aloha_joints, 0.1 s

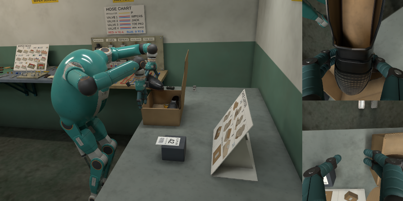R joints 85 74 -49 107 94 -101 -38, 474 -265 191, 0 1 -100, -1 100 1, 51, tips 0 -35 145, 12 33 146, -12 33 146. L joints 94 64 -58 112 102 -95 -59, 429 147 188, -9 -10 -99, 63 77 -14, 75, tips 0 50 146, 12 -40 147, -12 -43 147. Torso joints 436. Base. Camera 846 -1531 735, -23 90 -37, 97 22 -6
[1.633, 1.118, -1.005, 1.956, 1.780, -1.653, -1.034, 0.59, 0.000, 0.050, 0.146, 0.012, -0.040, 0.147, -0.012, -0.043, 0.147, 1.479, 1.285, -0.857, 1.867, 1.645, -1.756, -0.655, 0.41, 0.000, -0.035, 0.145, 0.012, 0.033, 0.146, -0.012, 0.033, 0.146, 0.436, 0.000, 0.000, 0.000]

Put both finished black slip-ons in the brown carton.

[1.680, 0.970, -1.023, 1.817, 1.746, -1.711, -1.318, 0.48, 0.000, 0.023, 0.143, 0.012, -0.018, 0.143, -0.012, -0.021, 0.144, 1.480, 1.284, -0.857, 1.865, 1.645, -1.757, -0.654, 0.41, 0.000, -0.035, 0.145, 0.012, 0.034, 0.146, -0.012, 0.034, 0.146, 0.437, 0.000, 0.000, 0.000]
